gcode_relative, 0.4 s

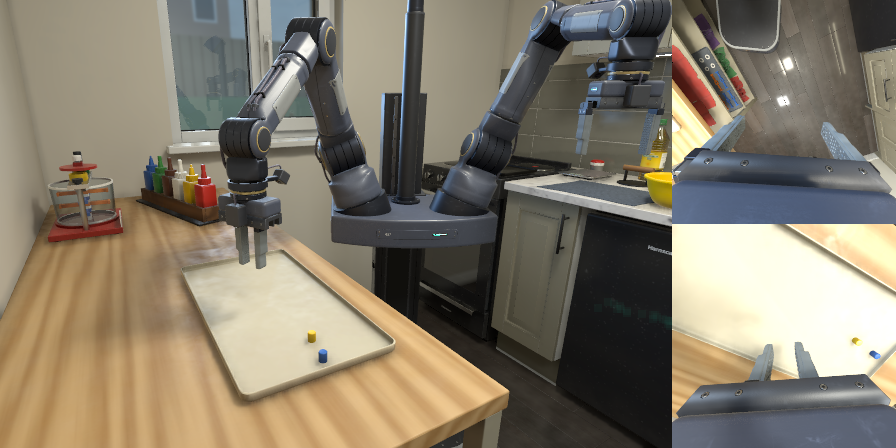R 501 -376 106, -1 -1 -100, 51 86 -1, 30. L 431 309 304, 0 0 -100, 0 100 0, 110. Base. Camera 1217 -222 395, -96 0 -29, 0 100 0

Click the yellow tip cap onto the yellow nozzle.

T1 G91 G1 X75.5 Y78.1 Z-19.4
T2 G91 G1 X0.0 Y0.4 Z-0.1
